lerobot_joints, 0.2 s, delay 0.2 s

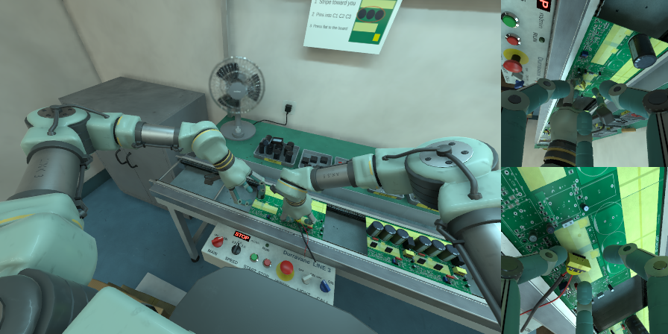R joints 95 -3 -126 87 -122 76 -56, 523 42 95, 28 -20 -94, 60 -73 33, 44, tips 0 -29 147, 27 15 146, -26 15 147. L joints 95 57 -106 119 -105 57 95, 468 202 202, 18 -48 -86, 67 70 -25, 36, tips 0 26 147, 22 -13 146, -22 -13 146. Torso joints 365. Base. Head 22 42. Camera 104 77 679, 68 26 -68, 38 -93 3
{"right_j1.pos": 95.2, "right_j2.pos": -3.3, "right_j3.pos": -125.9, "right_j4.pos": 86.6, "right_j5.pos": -122.0, "right_j6.pos": 75.9, "right_j7.pos": -55.8, "right_grip.pos": 31, "right_thumb_x.pos": 0.0, "right_thumb_y.pos": -29.0, "right_thumb_z.pos": 146.6, "right_index_x.pos": 26.5, "right_index_y.pos": 15.3, "right_index_z.pos": 146.5, "right_middle_x.pos": -26.1, "right_middle_y.pos": 15.0, "right_middle_z.pos": 146.6, "left_j1.pos": 94.7, "left_j2.pos": 56.5, "left_j3.pos": -105.8, "left_j4.pos": 118.7, "left_j5.pos": -105.2, "left_j6.pos": 57.3, "left_j7.pos": 95.2, "left_grip.pos": 25, "left_thumb_x.pos": 0.0, "left_thumb_y.pos": 26.1, "left_thumb_z.pos": 146.5, "left_index_x.pos": 22.2, "left_index_y.pos": -12.7, "left_index_z.pos": 146.4, "left_middle_x.pos": -22.4, "left_middle_y.pos": -12.9, "left_middle_z.pos": 146.4, "t1.pos": 365.0, "forward.pos": 0.0, "left.pos": 0.0, "turn_left.pos": 0.0, "pan.pos": 22.1, "tilt.pos": 42.1}

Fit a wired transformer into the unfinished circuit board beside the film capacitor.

{"right_j1.pos": 95.2, "right_j2.pos": -3.3, "right_j3.pos": -125.9, "right_j4.pos": 86.7, "right_j5.pos": -122.1, "right_j6.pos": 75.9, "right_j7.pos": -55.8, "right_grip.pos": 28, "right_thumb_x.pos": 0.0, "right_thumb_y.pos": -27.7, "right_thumb_z.pos": 146.6, "right_index_x.pos": 23.5, "right_index_y.pos": 13.5, "right_index_z.pos": 146.0, "right_middle_x.pos": -24.6, "right_middle_y.pos": 13.7, "right_middle_z.pos": 146.6, "left_j1.pos": 94.8, "left_j2.pos": 56.5, "left_j3.pos": -105.8, "left_j4.pos": 118.7, "left_j5.pos": -105.3, "left_j6.pos": 57.4, "left_j7.pos": 95.3, "left_grip.pos": 25, "left_thumb_x.pos": 0.0, "left_thumb_y.pos": 25.7, "left_thumb_z.pos": 146.1, "left_index_x.pos": 22.5, "left_index_y.pos": -12.8, "left_index_z.pos": 146.5, "left_middle_x.pos": -22.7, "left_middle_y.pos": -13.0, "left_middle_z.pos": 146.5, "t1.pos": 365.1, "forward.pos": 0.0, "left.pos": 0.1, "turn_left.pos": 0.0, "pan.pos": 22.0, "tilt.pos": 42.1}
